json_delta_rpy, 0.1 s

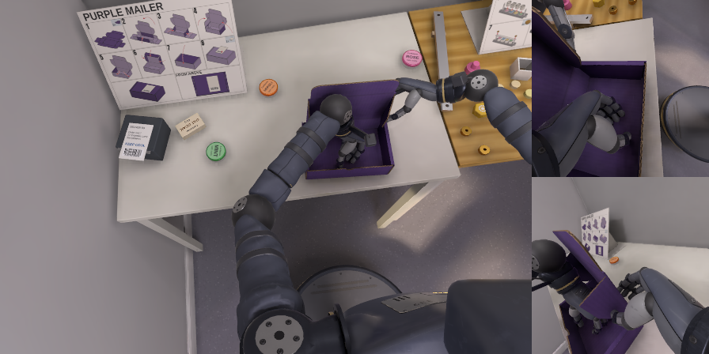R 585 -93 947, -35 74 -58, 90 43 0, 33, tips 12 23 124, 21 72 125, 4 72 125, -13 71 121, -27 73 109. L 497 5 845, -41 25 -88, -43 80 42, 29, tips 15 -24 124, 21 -70 125, 4 -66 124, -12 -66 120, -27 -73 109. Base. Camera 137 198 1772, 35 4 -94, -11 -99 -8

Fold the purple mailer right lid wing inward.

{"right": {"position": {"x": 1.0, "y": 2.5, "z": 0.8}, "rotation": {"roll": -0.1, "pitch": -0.4, "yaw": -3.9}, "grip": 0.37, "index": {"index_x": 0.0, "index_y": -3.0, "index_z": 0.0}, "middle": {"middle_x": 0.0, "middle_y": -3.0, "middle_z": 0.0}, "ring": {"ring_x": 0.0, "ring_y": -3.3, "ring_z": 0.0}, "little": {"little_x": 0.0, "little_y": -3.2, "little_z": 0.0}}, "left": {"grip": 0.39, "ring": {"ring_x": -0.1, "ring_y": -1.6, "ring_z": 0.1}}}
